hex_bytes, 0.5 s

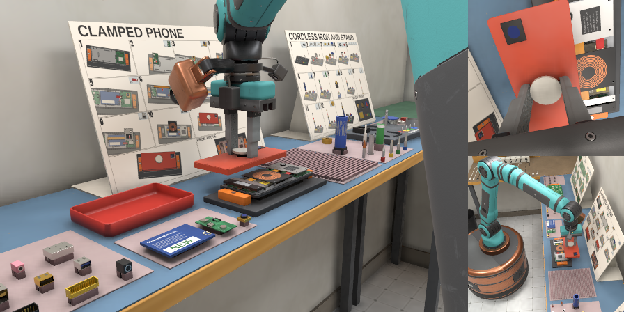R 14 178 771, 0 100 0, 76 0 -65, 35. Camera 248, 0 24 97, 100 1 0

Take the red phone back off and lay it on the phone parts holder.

80369DA25800800800C4E
